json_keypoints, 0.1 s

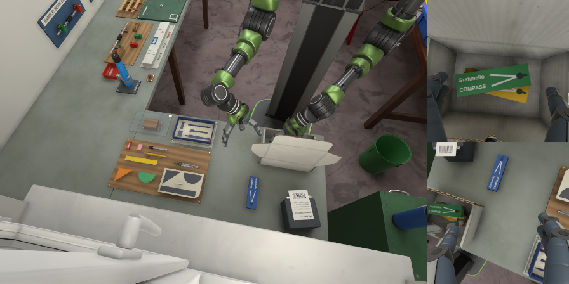R 590 -162 179, 23 29 -93, 59 -80 -10, 126, tips 0 -75 146, 12 74 147, -12 74 147. L 503 36 70, 37 10 -93, 21 -98 -2, 126, tips 0 87 138, 12 -85 139, -12 -86 139. Base. Camera 1027 -81 974, -42 -20 -89, -39 92 -3
{"right": {"points": [562.7, -196.1, 291.2, 547.2, -103.2, 187.0, 633.0, -220.5, 172.0], "thumb": [0.0, -74.9, 145.6], "index": [11.5, 73.7, 146.7], "middle": [-11.5, 73.7, 146.7]}, "left": {"points": [458.8, 24.2, 181.2, 518.1, -35.1, 68.5, 487.2, 107.7, 71.8], "thumb": [0.0, 86.8, 138.4], "index": [11.5, -84.9, 139.3], "middle": [-11.5, -85.9, 139.1]}, "base": [0.0, 0.0, 0.000]}

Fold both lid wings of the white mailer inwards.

{"right": {"points": [562.5, -196.1, 291.3, 547.1, -103.2, 187.0, 632.9, -220.6, 172.2], "index": [11.5, 73.6, 146.8], "middle": [-11.5, 73.6, 146.8]}, "left": {"points": [454.5, 23.0, 225.6, 513.7, -36.1, 112.7, 482.8, 106.7, 116.3], "thumb": [0.0, 86.3, 138.1], "index": [11.5, -85.1, 139.2], "middle": [-11.5, -85.5, 139.3]}, "base": [-0.1, 0.2, 0.000]}
